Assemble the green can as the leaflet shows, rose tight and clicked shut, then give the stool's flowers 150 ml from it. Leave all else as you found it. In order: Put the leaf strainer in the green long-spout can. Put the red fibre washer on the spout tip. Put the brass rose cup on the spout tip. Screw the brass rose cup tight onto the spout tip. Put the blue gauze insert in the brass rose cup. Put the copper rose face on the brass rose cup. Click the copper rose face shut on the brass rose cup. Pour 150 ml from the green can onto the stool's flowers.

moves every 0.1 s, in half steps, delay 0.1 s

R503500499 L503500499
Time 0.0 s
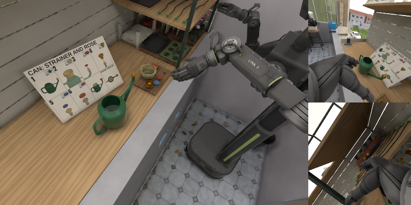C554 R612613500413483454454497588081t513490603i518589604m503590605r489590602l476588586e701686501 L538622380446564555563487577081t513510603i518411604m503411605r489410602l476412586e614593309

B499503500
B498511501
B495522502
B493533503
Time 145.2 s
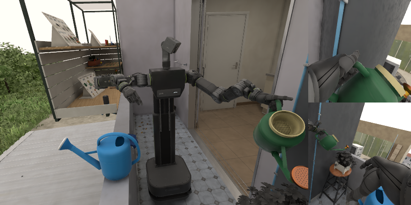C520 R479570450551585485530466411051t513496604i513582605m505537562r492534555l482533549e401557533 L627567399486549414405519526000t545416565i519465549m504465543r490466540l476464550e611583511

hold
hold
hold
hold
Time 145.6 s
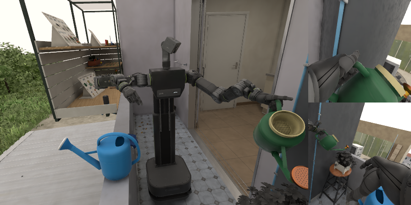C520 R479570450551585485530466411051t513496604i513582605m505537562r492534555l482533549e401557533 L627567399486549414405519526000t545416565i519465549m504465543r490466540l476464550e611583511

hold
L500494506
L504488509494500502500
L509476520491498504500e519500509
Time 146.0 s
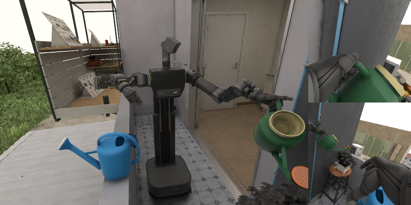C520 R479570450551585485530466411051t513496604i513582605m505537562r492534555l482533549e401557533 L627567399486549414405519526000t545416565i519465549m504465543r490466540l476464550e612583511

L515458537487498505500e537500521
L518442558482498508500e556502535
L513432577478502509500e571504550
L496432595474506511500e582504565
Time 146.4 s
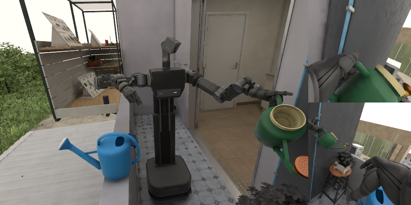C520 R479570450551585485530466411051t513496604i513582605m505537562r492534555l482533549e401557533 L630560405486543411405518524000t545416565i519465549m504465543r490466540l476464550e620584517

L473440607472512512500e588504580
L452454618470518512500e588502591
L431472625471524514500e583502600
L413490628471528514500e576496605
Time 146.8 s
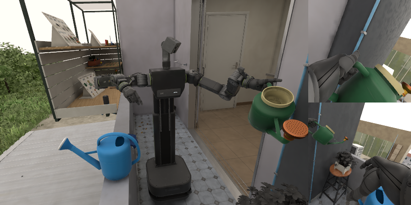C520 R479570450551585485530466411051t513496604i513582605m505537562r492534555l482533549e401557533 L625550423478529407405516527000t545416565i519465549m504465543r490466540l476464550e635584532

L403506625474532515500e565496603
L404520618478532516500e551500596
L412526606482530514500e540498585
L427526589484526513500e529496570
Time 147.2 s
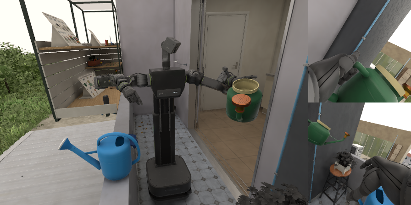C520 R479570450551585485530466411051t513496604i513582605m505537562r492534555l482533549e401557533 L608552444461514409410513541000t545416565i519465549m504465543r490466540l476464550e645584548

L447520566487518510500
L470510541492512506500
hold
hold
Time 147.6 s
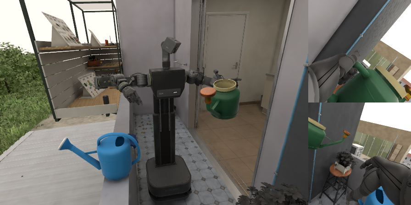C520 R478570450551585485530466411051t513496604i513582605m505537562r492534555l482533549e401557533 L599555454452508413414512549000t545416565i519465549m505465543r490466539l476464550e648583555

L499496503495500504500
hold
hold
L500496504495500504500
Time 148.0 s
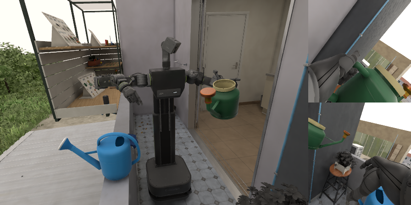C520 R479570450551585485530466411051t513496604i513582605m505537562r492534555l482533549e401557533 L599555454452508413414512549000t545416565i519465549m505465543r490466540l476464550e647583555

hold
B496500498
L499496503495500504500 B489501494
B481501489
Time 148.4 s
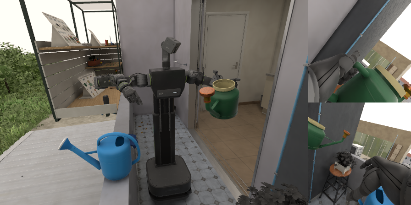C520 R478570451551585485530466411051t513496604i513582605m505537562r492534555l482533549e401557536 L599555454451508413414512550000t545416565i519465549m505465543r490466540l476464550e647583556

B474501485
L498494510 B467502482
B460503478
B453503474
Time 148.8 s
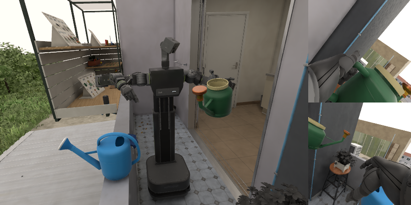C520 R471570465550585482526466409051t513496604i513582605m505537562r492534555l482533549e397557555 L592555463447507415416512553000t545416565i519465549m505465543r490466540l476464550e644583562

B447503471
L500494506495500504500 B442504468
B438505466
B434505463
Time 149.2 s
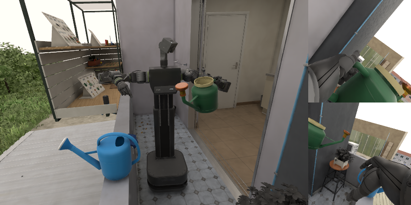C520 R459570492548585478518466408051t513496604i513582605m505537562r492534555l482533549e393557590 L579555480440507420421512560000t545416565i519465549m505465543r490466540l476464550e640583575

B430505461
B427505460
B426506459
B425506459
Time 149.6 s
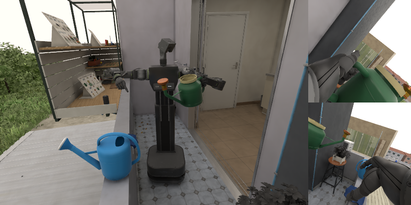C520 R447570529546585473507466406051t513496604i513582605m505537562r492534555l482533549e393557635 L565555504431507428428512569000t545416565i519465549m505465543r490466540l476464550e636583591

B425506458
L502498504 B425506459
B427506459
B429505461
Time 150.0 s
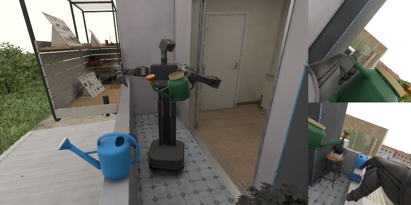C520 R439570570542585467496466406051t513496604i513582605m505537562r492534555l482533549e398557681 L554555530423507436437512577000t545416565i519465549m505465543r490466540l476464550e635584609

B432505462
B435505464
B440505466
B445504470
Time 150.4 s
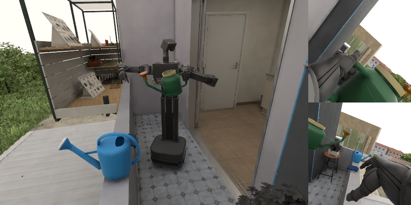C520 R436570607538585463486466407051t513496604i513582605m505537562r492534555l482533549e407557721 L546555555417507445446512583000t545416565i519465549m505465543r490466540l476464550e635584624

B450503473
B456502476
B463502479
B470502483
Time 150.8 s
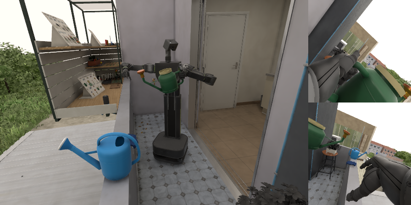C520 R437570634535585460479466408051t513496604i513582605m505537562r492534555l482533549e416557747 L542555574413507452452512587000t545416565i519465549m505465543r490466540l476464550e636584634

B477501487
B485501492
B493500496
B498498496
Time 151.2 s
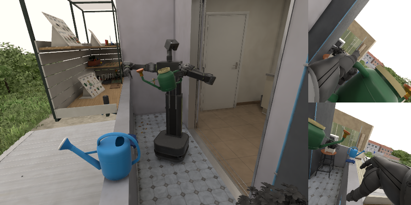C520 R438570645534585459476466409051t513496604i513582605m505537562r492534555l482533549e419557757 L541555582411507454455512589000t545416565i519465549m505465543r490466540l476464550e636584638

B500493490
B500487480
B500481470
B499474460
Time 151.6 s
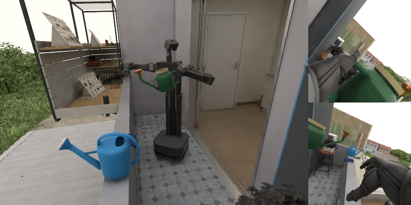C520 R432570650532585458472466410051t513496604i513582605m505537562r492534555l482533549e416557766 L532556583410507458459512590000t545416565i519465549m505465544r490466540l476464550e627583636

B499468451
B498463443
B498459436
B498455430
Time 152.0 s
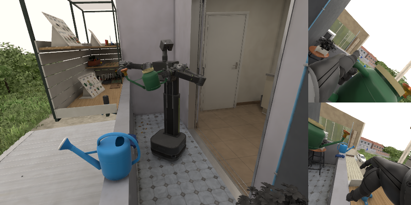C520 R408570675526585454459466415051t513496604i513582605m505537562r492534555l482533549e410557794 L498555594404507472473512595000t545416565i519465549m505465543r490466540l476464550e598583632

B497452425
B496449421
B496447418
B497446416
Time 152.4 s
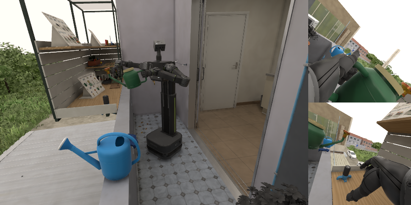C520 R381570718515585449442466426051t513496604i513582605m505537562r492534555l482533549e409557834 L451555619400507493494512599000t545416565i519465549m505465543r490466540l476464550e556583635

B497446415
B496446415
B496447417
B497449421
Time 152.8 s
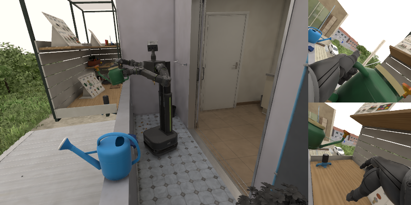C520 R363570771502585447425466443051t513496604i513582605m505537562r492534555l482533549e419557877 L406555658402507518518512598000t545416565i519465549m505465543r490466540l476464550e512584648

B497451425
B497455430
B498459436
L506494500500500506500 B499464444
